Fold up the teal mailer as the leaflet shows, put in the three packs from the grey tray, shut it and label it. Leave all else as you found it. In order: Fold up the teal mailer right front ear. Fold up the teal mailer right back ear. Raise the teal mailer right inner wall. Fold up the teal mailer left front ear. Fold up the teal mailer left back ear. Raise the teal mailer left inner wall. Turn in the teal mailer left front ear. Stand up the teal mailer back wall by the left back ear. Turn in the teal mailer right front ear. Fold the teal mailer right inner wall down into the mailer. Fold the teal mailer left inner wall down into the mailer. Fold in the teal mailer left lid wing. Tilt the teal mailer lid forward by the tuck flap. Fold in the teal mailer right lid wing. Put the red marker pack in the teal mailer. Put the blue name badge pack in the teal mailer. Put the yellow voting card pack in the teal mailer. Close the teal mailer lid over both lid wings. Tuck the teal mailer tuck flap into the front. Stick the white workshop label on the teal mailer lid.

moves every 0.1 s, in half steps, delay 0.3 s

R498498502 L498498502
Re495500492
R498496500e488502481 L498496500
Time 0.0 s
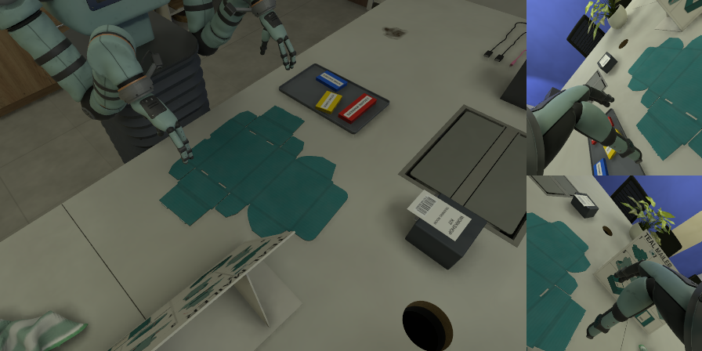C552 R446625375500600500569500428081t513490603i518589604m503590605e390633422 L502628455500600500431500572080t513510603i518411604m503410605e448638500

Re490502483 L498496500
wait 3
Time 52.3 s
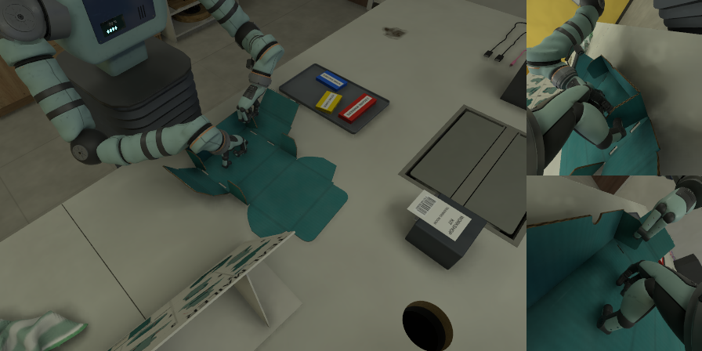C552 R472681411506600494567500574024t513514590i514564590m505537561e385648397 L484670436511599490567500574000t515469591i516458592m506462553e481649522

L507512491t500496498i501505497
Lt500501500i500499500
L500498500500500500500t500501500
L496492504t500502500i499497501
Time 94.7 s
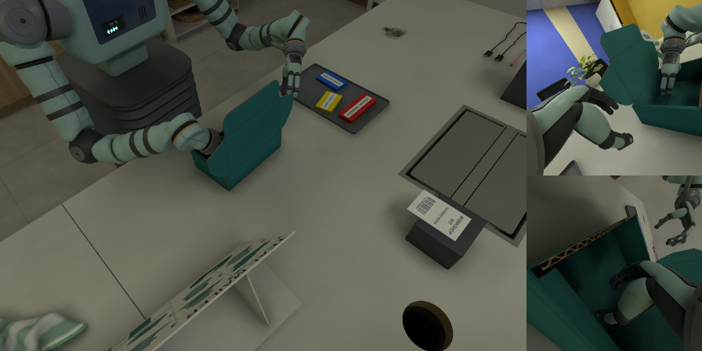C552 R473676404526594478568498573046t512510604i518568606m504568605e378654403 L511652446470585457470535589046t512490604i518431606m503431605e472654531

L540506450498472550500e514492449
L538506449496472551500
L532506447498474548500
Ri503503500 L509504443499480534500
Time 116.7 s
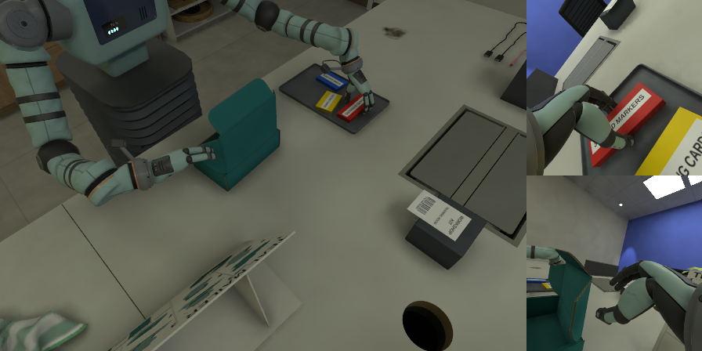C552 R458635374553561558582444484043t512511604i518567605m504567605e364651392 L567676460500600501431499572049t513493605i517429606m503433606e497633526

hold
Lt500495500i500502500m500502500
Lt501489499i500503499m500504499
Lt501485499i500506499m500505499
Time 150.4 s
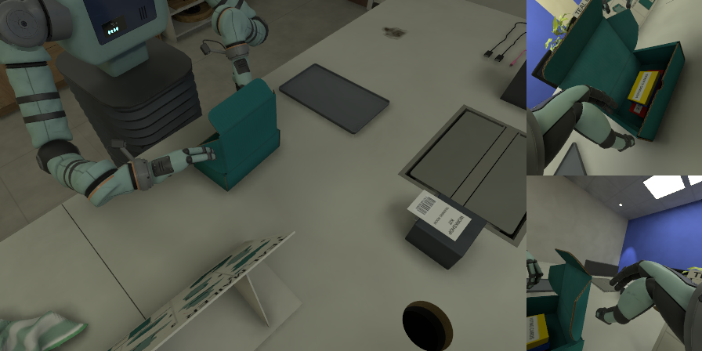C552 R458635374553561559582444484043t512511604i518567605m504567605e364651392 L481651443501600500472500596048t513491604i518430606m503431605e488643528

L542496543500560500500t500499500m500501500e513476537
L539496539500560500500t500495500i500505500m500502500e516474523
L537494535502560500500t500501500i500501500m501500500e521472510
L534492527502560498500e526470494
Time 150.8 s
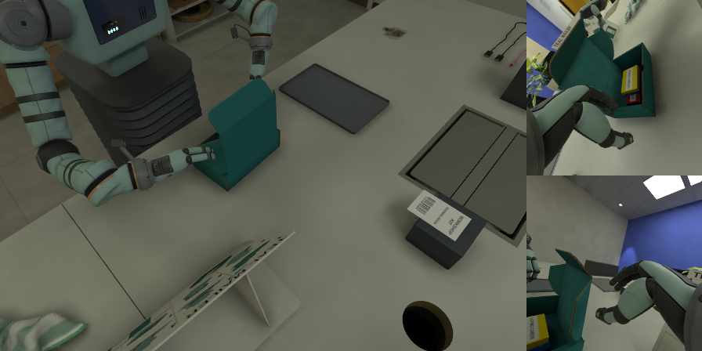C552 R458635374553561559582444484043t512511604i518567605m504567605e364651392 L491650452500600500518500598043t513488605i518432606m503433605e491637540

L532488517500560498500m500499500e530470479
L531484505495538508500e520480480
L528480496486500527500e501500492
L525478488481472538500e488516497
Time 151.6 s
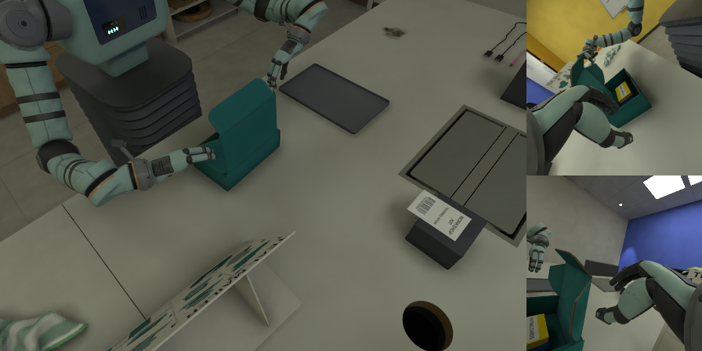C552 R458635374553561558582444485043t512511604i518567605m504567605e364650392 L504644454476596486547524585043t512488605i518433606m503432605e495633538

L514472459480464542500
L514474457481464540500
L514478455481466536500
L511486459484472529500
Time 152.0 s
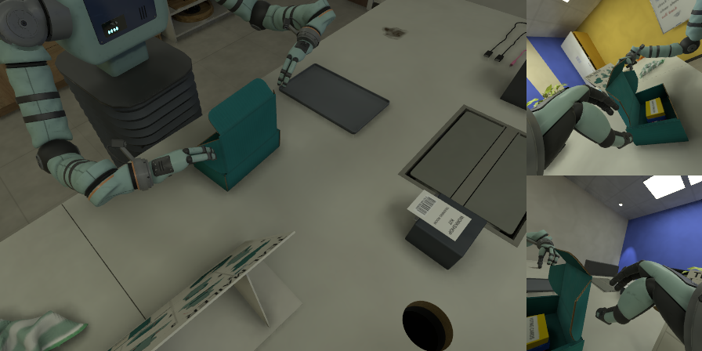C552 R458635374553561558582444484043t512511604i518567605m504567605e364650392 L508638444454580462510547588043t512489605i518433606m503432605e491639535

L507494465490482521500
L502496478495490510500
L499498492
hold
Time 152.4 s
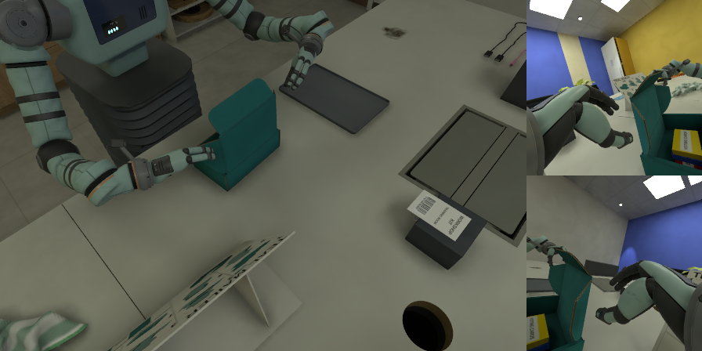C552 R458635374553561558582444484043t512511604i518567605m504567605e364650392 L511635435446563444480555581043t512489605i518433606m503432605e486645529

hold
L498496500
R503496506 L494496495
R509496515 L485496487
R517496529 L474496476e490512479
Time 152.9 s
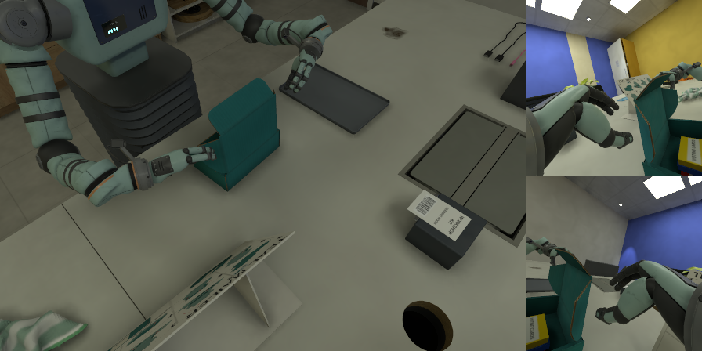C552 R458635374553561558582444484043t512511604i518567605m504567605e364650392 L511635433447562443478555580043t512489605i518433606m503432605e486645528

R524496540 L465496465
R525498538 L467496467
R518496527 L476494478
R510496519 L483496489
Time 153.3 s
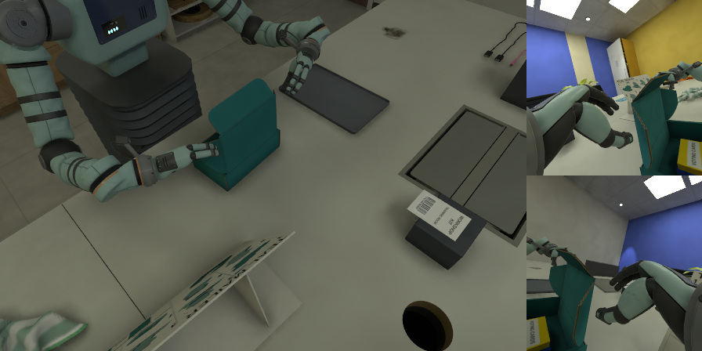C552 R461635378553561559582444484043t512511604i518567605m504567605e367652394 L507635429447562443478555580043t512489605i518433606m503432605e484647525

R502498518 L482498496
R498500518t501500501 L480498498
R498498520 L480498498
R500500522t502500501 L478500498t501499500
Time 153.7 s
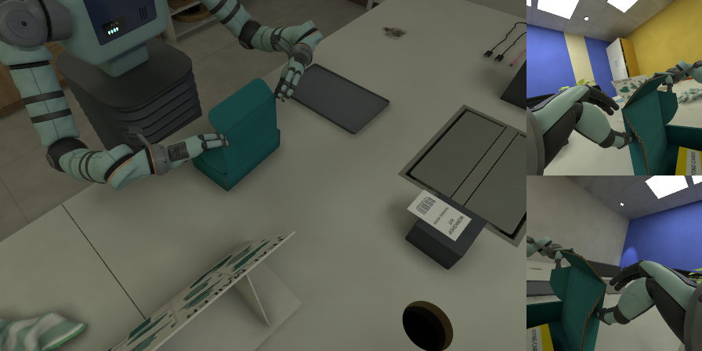C552 R465635384553561558582444484043t512511604i518567605m504567605e368653396 L502635425447562443478555580044t512489604i518433606m503432605e483648523

R502500522 L478500496t502499500
R498502520t502501500 L478500500
R492504521 L478504506
R486510521e492512525 L477512512t503498500
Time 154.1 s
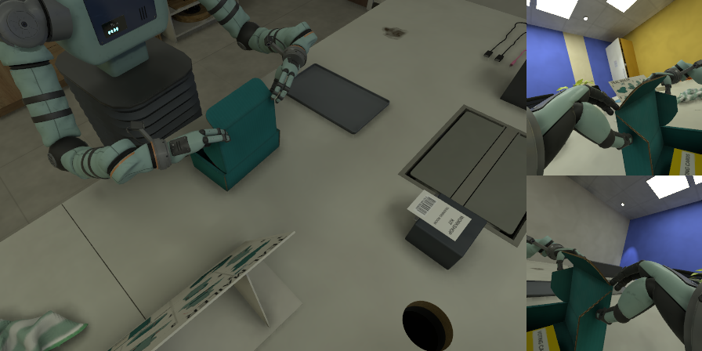C552 R465635388553562558582444485044t512511605i518567605m504567605e368654399 L498635424447562443478555580044t511490604i518433606m503432605e481649524

R478520524t502501500 L474520520
R474528526 L472528525
R472536526 L472534525
R476540522 L476538520i500501499
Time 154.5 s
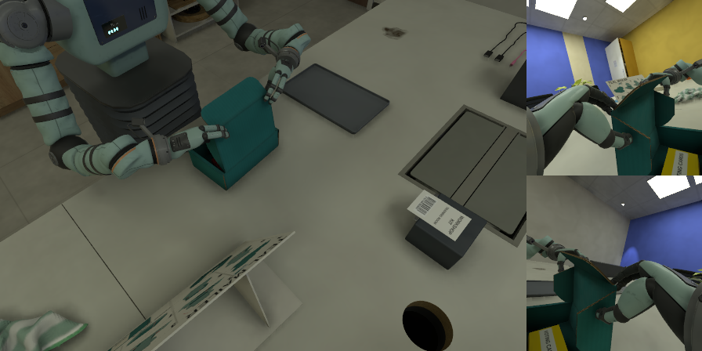C552 R463637392553562558582444485043t512511605i518567605m504567605e365657403 L493637426447563443478555580044t512489604i518433606m503432605e477652527

R479540518t502501499 L479540518
R485540513 L485542513e464518507
R489540509 L489540509
R492532505t500499500i500498500 L493532507t500499500
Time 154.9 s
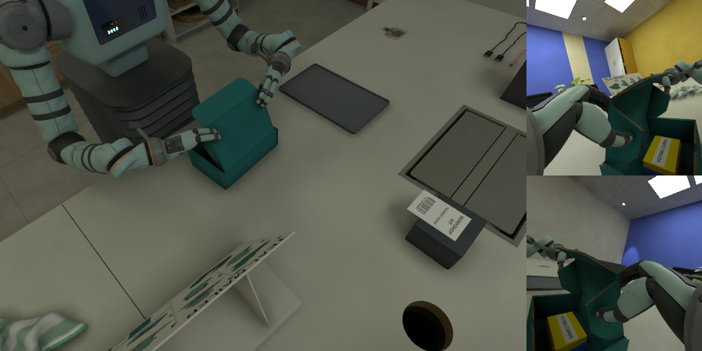C552 R458646397553561558582444484044t513511605i518568605m504567605e358660411 L488645431447562443478555580043t514488604i518432605m503432605e470655532

R496520502t499500500 L498520502i500502500
R496508496502502502500t499494501i500504500m500507500 L500512500496504502500t499499500
R493494487505506506500t499487500i500512499m500514499 L502506500493512507500
R488480477511514511500t499484500i500514500m500514500 L506504501489520511500
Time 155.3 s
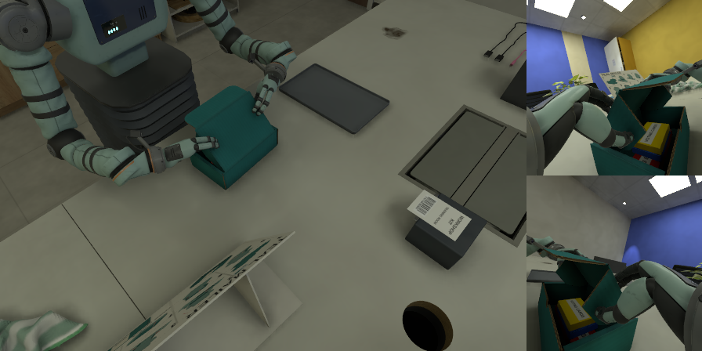C552 R456654399553561559582444484044t514511604i518568605m504567605e356661414 L486654433447562443478555580044t514489604i518432605m503432605e465658533

R481466469518522519500t499489500i500508500m500507500 L506502501489522511500t499499501m500501500
R478456474522526526500t499497500 L504500500491516509500i500502501
R479452488527530530500t500502500 Lt498500501
R480450498529534532500 Lt498499500
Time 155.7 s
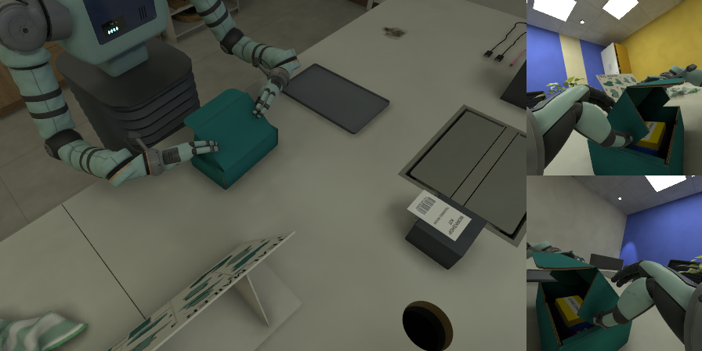C552 R454652395553561558583451475070t513498604i518581605m504581605e353660411 L487655433437555445483559579044t514489604i518432605m503432605e468657529

R480450500531536531500e495486470 Li500503500
R486452505531536531500e507484467 Lt499499499m500501500
R493458515531534531500e521482460
R507468538529530530500e537486467 Lt500499499i499503499
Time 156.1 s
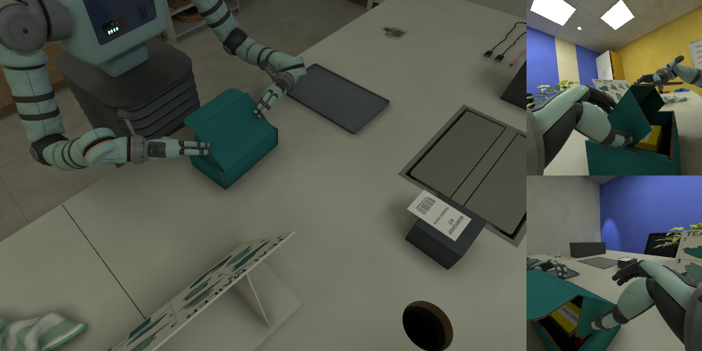C552 R449642392553562558582479447070t513498604i518581605m504581605e349657404 L488655433433551447485561578044t512489605i518432606m503432605e469656528

R528482566524526526500e559494485
R541494579518520519500e567502506
R542506573511512511500e560508523 L498498502m500501500
R537510555506506505500
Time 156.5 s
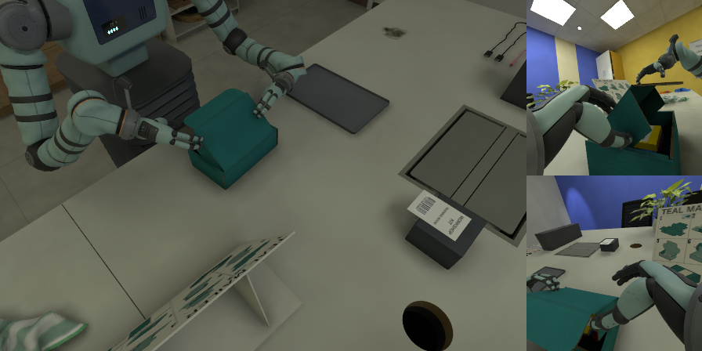C552 R450635398553561558568510427070t513498604i518581605m504581605e357655398 L488655432433551447485561578044t512489604i518433605m503432605e469656528

R525508534 Lt501498500i500503500
R512504519 Lm500502499
R503500508500500500500
hold
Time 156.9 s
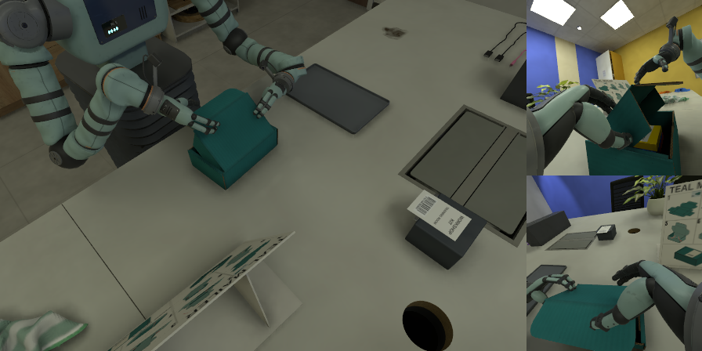C552 R459636412554561558560521423070t513498604i518581605m504581605e367657403 L488655433433551447485561578044t512489604i517432605m503432605e469656528

hold
R491516507500498498500t500502500i500498500m500498500
R485532513498494496500t500506501i500497501 L500496500t501500500i501500500m500498500
R489526511491490493500t500502500i500498500 L510492499t501501500
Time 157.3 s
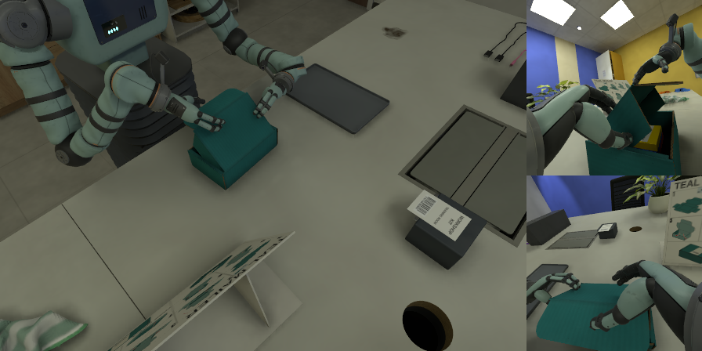C552 R460637413554561558560521423070t513498604i518581605m504581605e368657404 L488655433433551447485561578044t512489604i517433605m503433605e469656528

R497514506489488489500t500506500i500497500m500498500 L522488498500502498500m500498500
R500506504493490491500t500512500i500493500m500496500 L535488489503508488500t500502500i500499500
Rt499505500i500497500m499498500 L544486478506516477500
Rt499505500i500497500m499495500 L542488470509524465500i499498500
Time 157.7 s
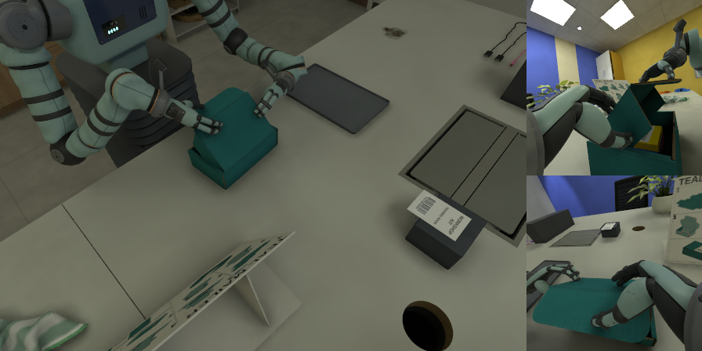C552 R458642415553562558565515425064t513502605i518578606m504580605e360659407 L489654432433552447486561578045t513490604i518432605m503431605e471655527

L535492465512530455500
L529494461514532451500i500499500
R498498500500500500500m500497500 L525498462512532451500
L517506460512532453500
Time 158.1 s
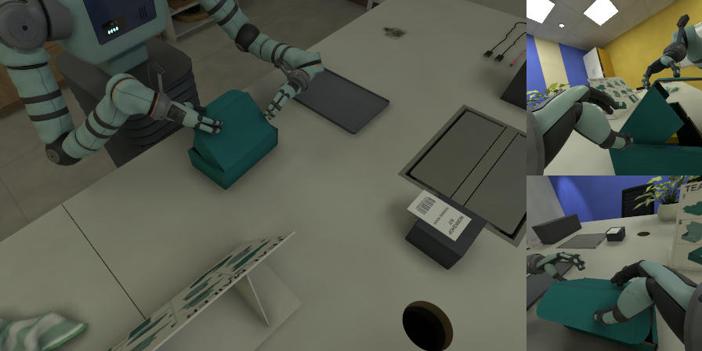C552 R459643415553561559568511427056t514507605i518573606m504578605e359659407 L499653427438567460510558581047t513491604i518431605m503431605e486645516

R498498502 L502516458512530455500
Rt499499500i500501500m500498500 L474536452509522463500
R498498502498498498500 L452554452506516473500
R500502502493492493500t499497500i500502500m500499500 L451552462504512480500
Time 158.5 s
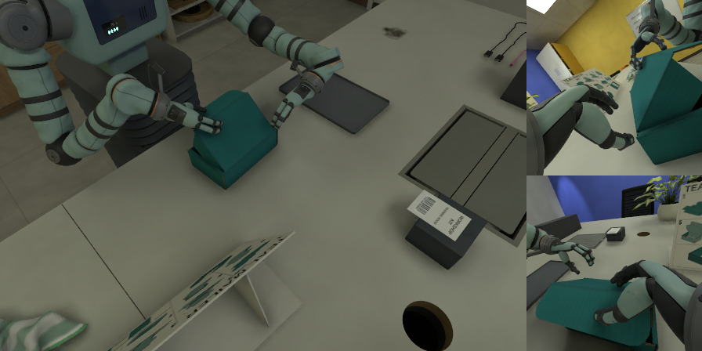C552 R459643415553561559568511427054t514508605i518573606m504577605e359659407 L504656419459589480548540578048t513491604i518430605m503431605e494632501

R504506504487484485500t499495500i500503500m499500500 L460538477503508486500
R508510503482478479500t499494499i500504499m500501500 L471524494
R510516501480476478500t499497499i500501499m499500500 L481514508
R512518499482480479500t498498500m500499500 L489506509500500500500
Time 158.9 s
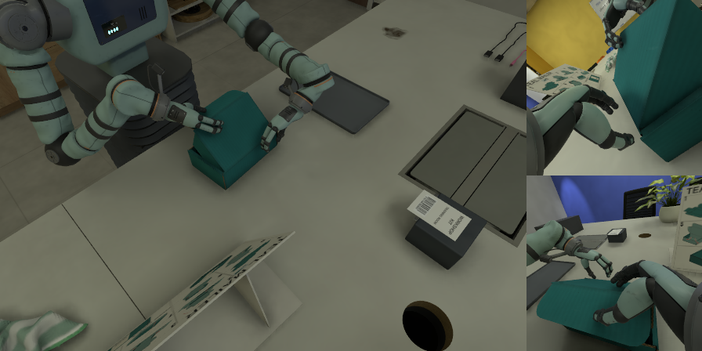C552 R459643415553561559570508429055t514507605i518574606m504576605e358659406 L497666410474596488563526573048t513491604i518430605m503431605e490633494

R512516497484482481500t498503500i500497500m500497500
R512516495485484483500t498506500i500496500m500499500
R510514495487486485500t498511500i500495501m500498500
R506514497487486485500
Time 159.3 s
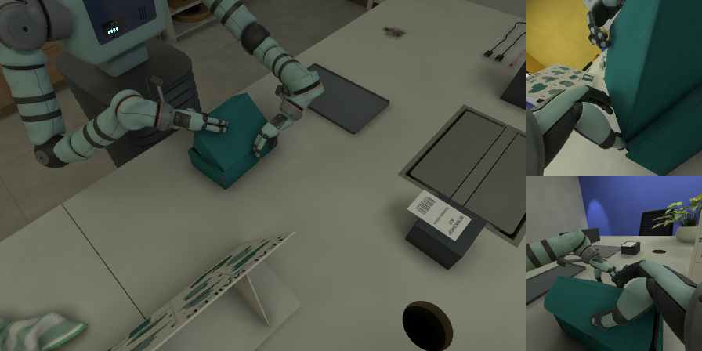C552 R461647415552561559581486443063t515500604i518576605m503576605e353657403 L493670410476597489565524572048t513491604i517430605m503431605e488636495

R504516500487486485500t497509500i500497500
R502518504489488487500t497508500i500497500m500499500
R501516506489488489500t496500500i500501500m500498500
R497514506491490491500t495499500i500502500 Li502501500
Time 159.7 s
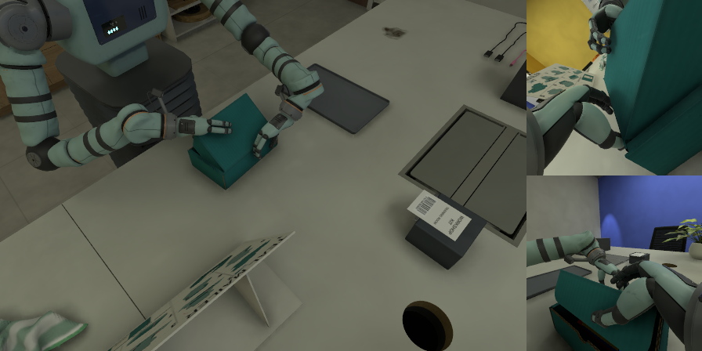C552 R463651415552561559584471455053t516506604i518571606m503574605e350655399 L493670410476597489565524572048t513491604i517430605m503431605e488636495

R495516508493492493500m500497500
R493514511495496494500t494500500m500496500
R489510511t495501500m500499500
R487508513t498514499i500492499m500495500
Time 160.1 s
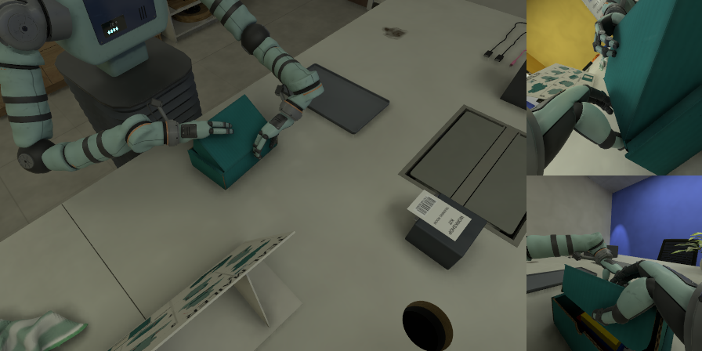C552 R463654416553561559585462464054t516506604i518571606m503575605e348653396 L493670410476597489565524572048t513491604i517430605m503431605e488636495

R487506513500500504500t501528496i499484498m500489499
R491504509t502537492i499478496m500483498
Rt502528494i499482497m500483498 Li499499500
Rt500517495
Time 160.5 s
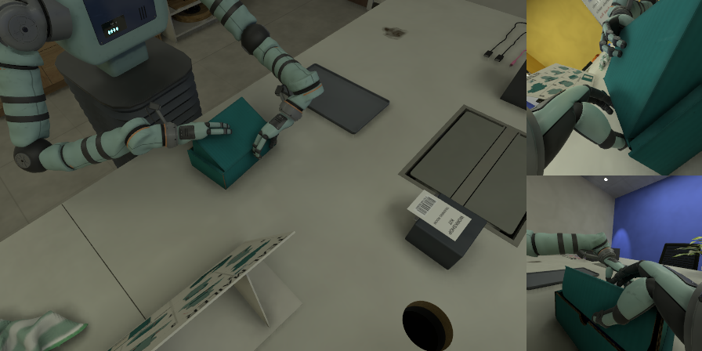C552 R461656418554561558584460465053t514508604i518570605m503578605e345654398 L493670410476597489565524572048t513491604i519431605m503431605e488636495

Rt500507498i500492499m500490499
Rt500501500i500497500m500493500
Rt501498501i500499500m500494500
Rt500497500i500501500m499495500
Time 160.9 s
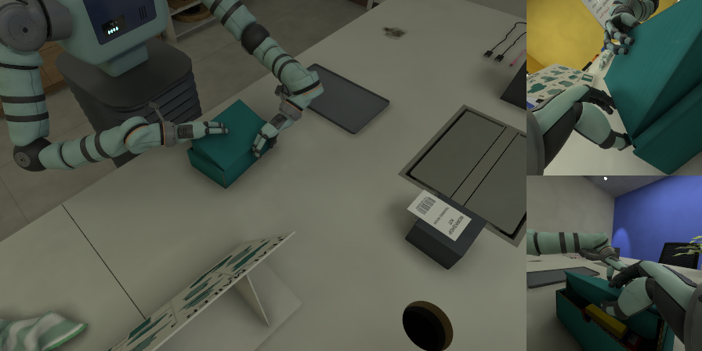C552 R460656418554561558584460464028t513525603i518560604m504572605e345654399 L493670410476597489565524572048t513491604i518430605m503431605e488636495

Rt500497500i500502500m499496500
Rt499498500i500503500
hold
Rt498501500
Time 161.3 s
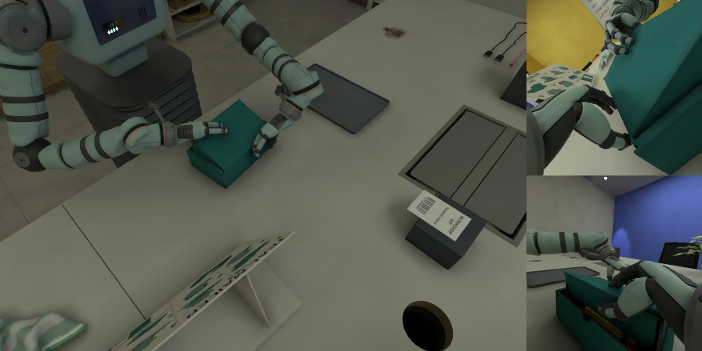C552 R460657418553561558585460464037t514517604i518561605m504572605e345654399 L492670410476597489565524572048t513491604i518430605m503431605e488636495

Rt498501500m500496500
hold
Rt498501500i500501501m500497500
hold
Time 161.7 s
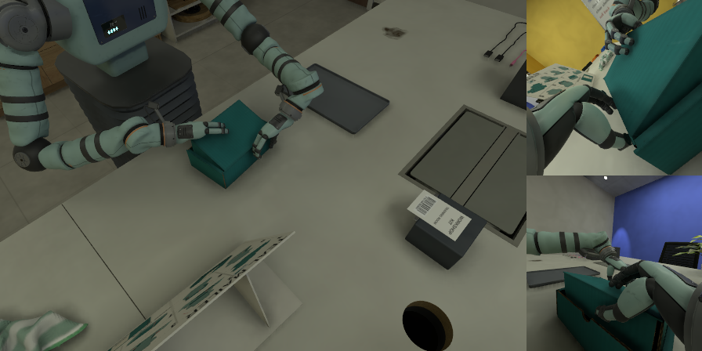C552 R460657418553562558585461464042t514513605i518564605m504572605e345654399 L493670410476597489565524572048t513491604i518430605m503431605e488636495

Ri500501500
hold
hold
R493500513511508511500t499501500m500499500
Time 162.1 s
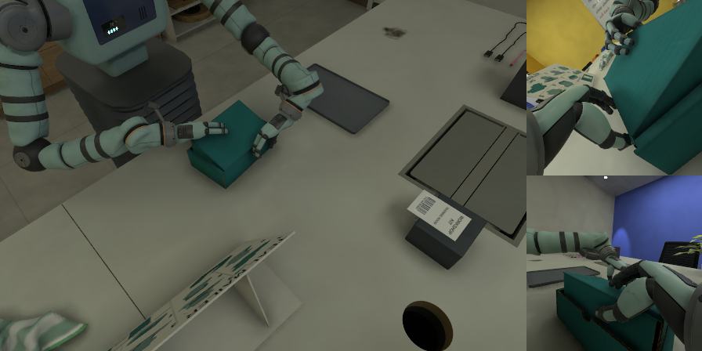C552 R460657418553562558585461464044t515512605i518565606m504572605e345654399 L492670410476597489565524572048t513491604i518430605m503431605e488636495

R488502521522518522500t500499500m500501500
R488502523525524528500i500501501
R492504521523526528500 L500494504
R493506517520526526500t500498500i500502500m499499500 L504486504
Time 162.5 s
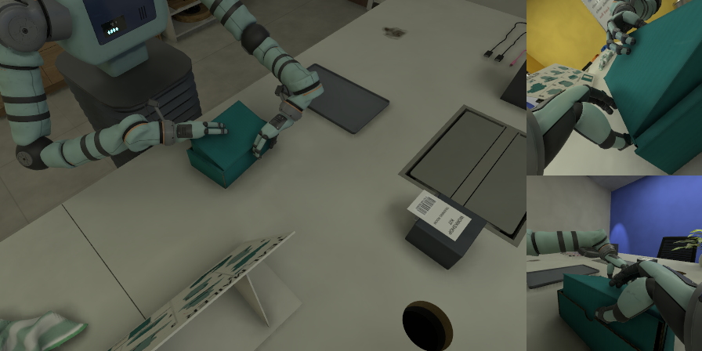C552 R458657420552561560585471456045t514512605i518565605m504574606e345657405 L493670410476597489565524572048t513491604i518430605m503431605e488636495

R495506514520524524500 L510472505
R497506510516520521500t500493500i500508500m499503500 L523446508
R497508508512516517500t499494500i500508500m498502500 L535426509500498498500t500497500i500503500m500502500
R497508506507508509500m498502500 L549424504496482498500t500491500i500509500m500508500
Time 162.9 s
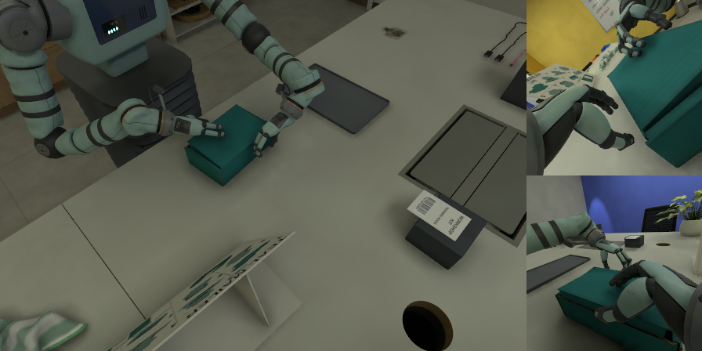C552 R457658424552561560578496437050t514510605i518567606m505578605e348662419 L494667411476597489565524572048t513491604i518430605m503431605e489635495

L556432497492464499500t500498500i500504500m500503500
R498492502m497500500 L549450492492462497500t500494500i500503500
R500478500t499501500i500498500m498498500 L541464490494468497500t499499500i500502500m500501500
R499462488494490497500t499506500i500493500m500492500 L537472491494470499500t500496500i500505500m500504500
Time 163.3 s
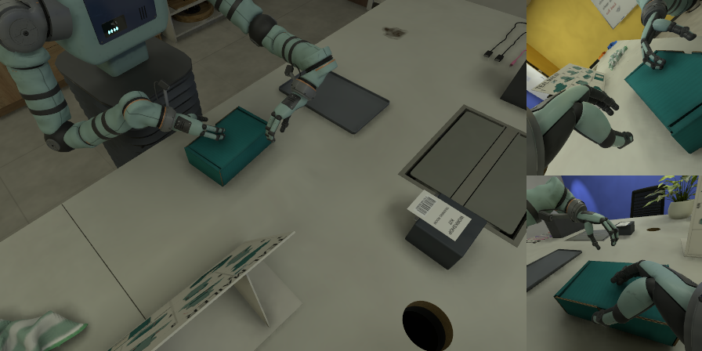C552 R457660425552561560573505432061t514504605i518574606m505581605e349663423 L504652411479596483555526580038t513486604i518436605m503436605e495629498

R496458478485478493500t499510500i500489500m501488500 L535474491494470499500t500496500i500505500
R493470464477468490500i500489500m500488500e497476414 L535476491494470497500t500496500i500504500m500504500e498504502
R490482455471458484500t500509500i500488500m500488500e488464403 L535476491494470497500t500496500m500504500
R490486451468454483500t500509500i500494500m500488500e485454399 L537478489492472497500i500502500m500501500
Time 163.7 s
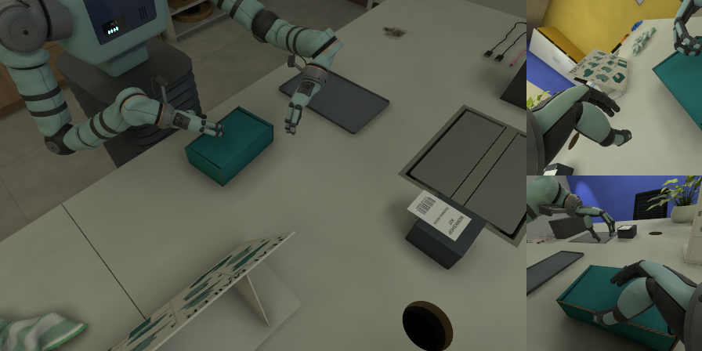C552 R457654422548564560578500438049t513509605i518568606m503574605e351661415 L514646409486596475535529589032t513483604i518440605m503438605e496629501

R492488451469454485500t500509500i500494500m500488500e492450408 L535480489492472497500t500493499i500505499m500502500
R492488449469454485500t500507498i499492498m500497499e497450422 L530484493494470497500t499500500i500501500m500500501
R492486451468454483500t500502500i500497500m500498500 L524490496494470497500t500496499i500503499m500502500
R492486453466454483500t500505498i500496499m500498499 L522492496494470497500t500502500i500498500m500501500
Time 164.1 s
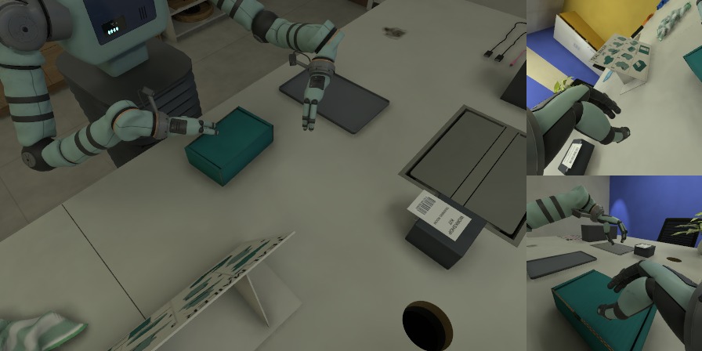C552 R454651412536573558593479469026t513519605i518558606m503559606e349652395 L523642406494594468515533593024t513479604i518443605m503441605e496629501

R490488455466454483500t501515496i500492498m500493499 L520492496494470497500
R490488453469454485500t500501500i499500500m500499500 L520494494494470499500t500502501
R490488453469454485500t501507498i500497499m500498499e529474469 L520496494494472499500i500499501
R490488455466454483500t499493502i500506501m500502501 L522496494494472497500
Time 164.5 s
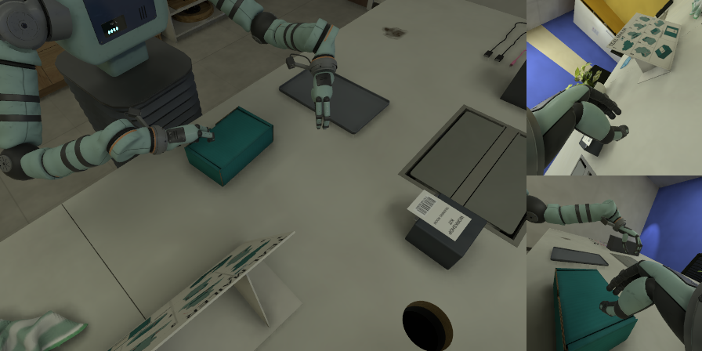C552 R452649400527583549593464510013t513527603i518551604m503555605e350642382 L528640404504593463494537593022t513478604i518444605m503442605e495632503

R490488457466454483500 L522496494494470497500
R490488459469458487500m500501501 L522494494494470497500
R491490465473464488500t500497501 L522496496494470497500
R494492474481474492500 L522498496494470497500
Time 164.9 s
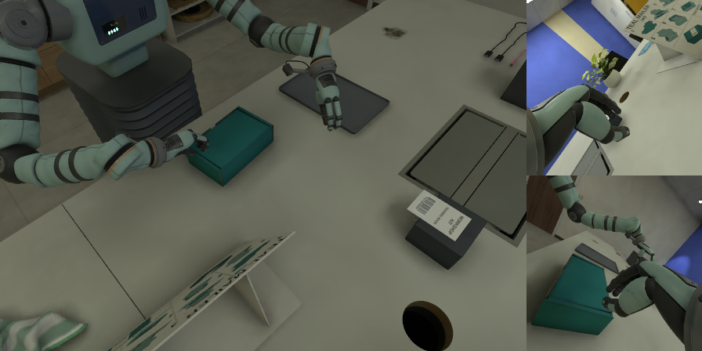C552 R450648389522591536577461550015t513527604i518553605m503555605e356636375 L534640402514591461474541587024t513479605i518442606m503442605e492634502

R497494484488484495500 L522498494494472497500
R497496494494492497500 L520498494494472497500
L520498494494474497500
L518498496496474498500
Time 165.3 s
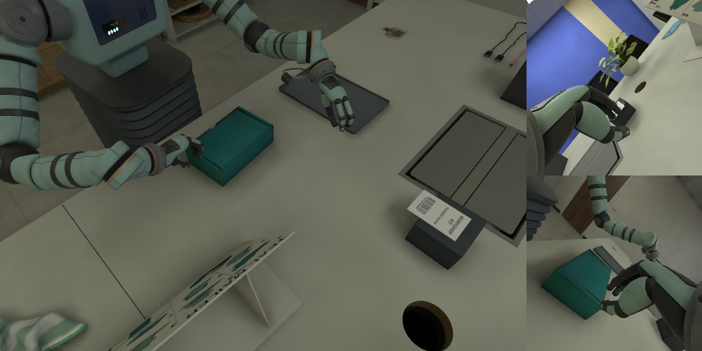C552 R449646382522594527562465570019t512524605i518555605m503555605e359631372 L539640401524589461456546577024t513479605i518442606m503442605e488637498

L518496496496476498500
L516496497496478496500
L514496497496482496500
L506496497498490498500
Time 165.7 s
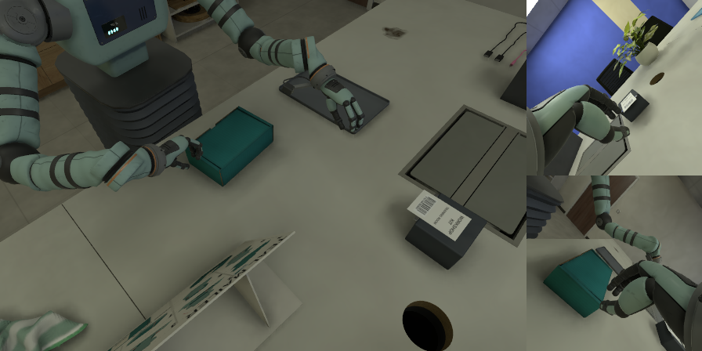C552 R449646382522594526561465571019t512524605i518555605m503555605e359631372 L544640399533587463443549566024t513479605i518443606m503442605e484638492

hold
hold
hold
L500498504
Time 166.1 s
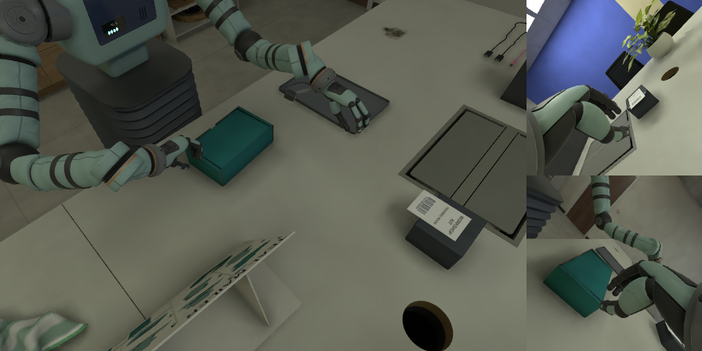C552 R449646382522594526561465571019t512524605i518555605m503555605e359631372 L546640398537586465438551560024t513479605i518443606m503442605e482638489

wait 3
L498496504
L501496506 B500500499
L503496508500498500500 B500500498
L503496510 B500500496
L505496514 B500500495
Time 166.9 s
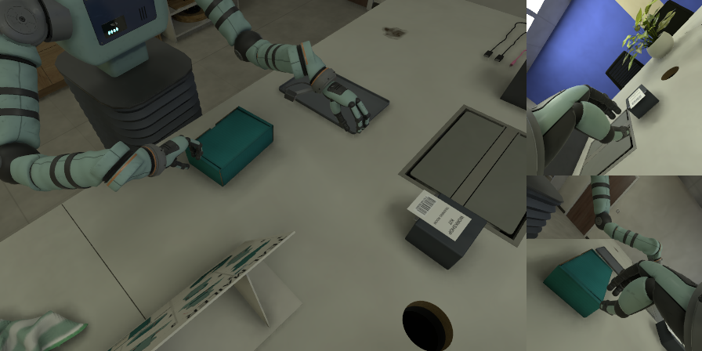C552 R449646382522594526561465571019t512524605i518555605m503555605e359631372 L546640399537586465438551560024t513479605i518443606m503442605e482638490

L507496515500498500500 B500500494
L508496517498496500500 B500500493
L508496521498496500500 B500500492
L510498523500496500500 B500500491
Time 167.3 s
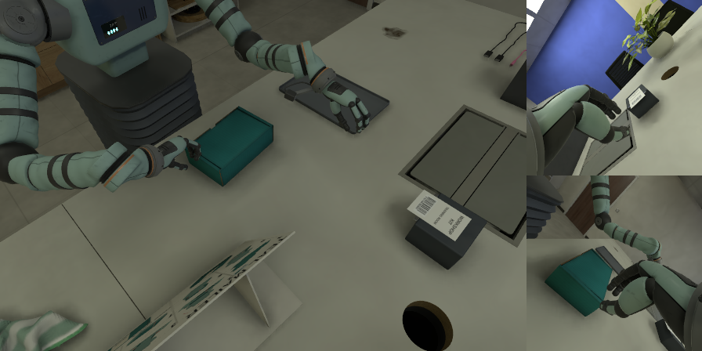C552 R447646381523594526562465570019t512524605i518555605m503555605e358631372 L546640399537586465438551560024t513479605i518443606m503442605e483639489

L512498525502496500500 B500500490
L513496529500496500500 B500500489
L515496531500494500500 B500500488
L515498533500494500500 B500500486
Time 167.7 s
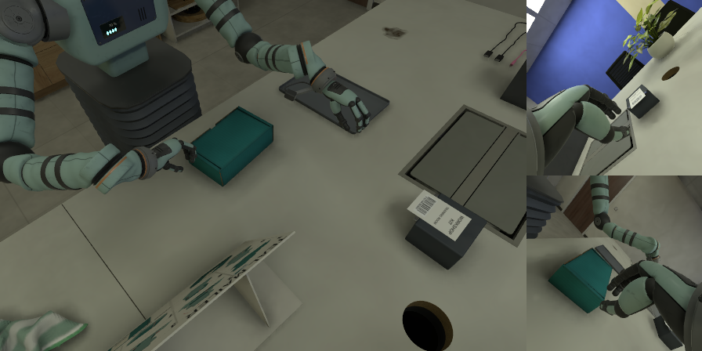C552 R445646380523594526564465569019t512524605i518555605m503555605e354632373 L546640399537586465438551560024t513479605i518443606m503442605e483640489

L517498535500494500500 B500500485
L517496537500494500500 B500500485
L520496540500494500500 B500500484
L520498542500494500500 B500500483
